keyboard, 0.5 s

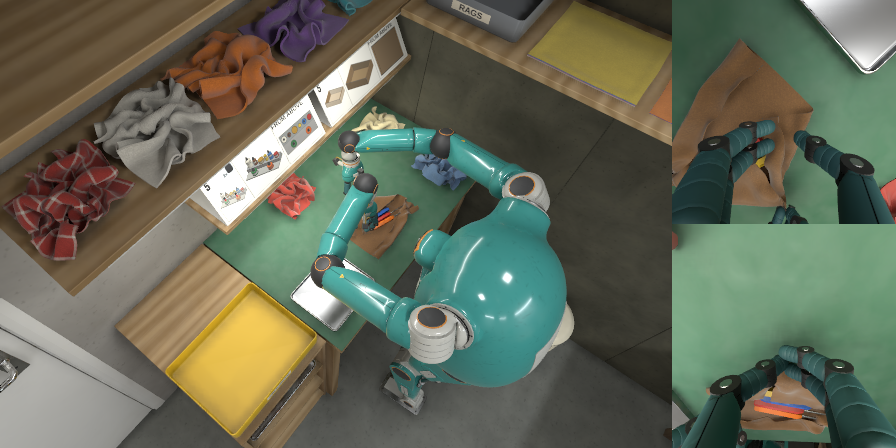R 87 1384 946, 12 98 -18, 62 6 78, 0, tips 0 -4 143, 12 3 144, -12 8 146. L 104 1370 806, 0 100 0, -100 0 -1, 20, tips 0 19 145, 12 -18 146, -12 -18 146. Base. Camera 1422, 1 86 51, 100 -1 0

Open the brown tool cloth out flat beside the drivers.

L> d6 f1 q3 z14 thumb 0 2 0 index 0 -2 0 middle 0 -1 0
